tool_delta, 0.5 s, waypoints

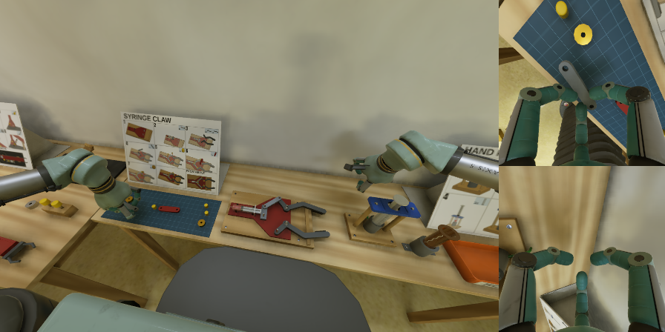R 414 462 401, 16 89 42, 55 -43 71, 29, tips 0 -22 133, 19 11 132, -19 11 133. L -430 543 318, -2 100 6, 32 -5 95, 18, tips 0 20 133, 13 -8 132, -13 -8 132. Base. Camera 582, 0 71 71, 100 0 0

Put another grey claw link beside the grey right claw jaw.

R499500501500500500501t500499499i500500500m501500500 L338558460485510523485t500497498i499503499m501503499 B500500500
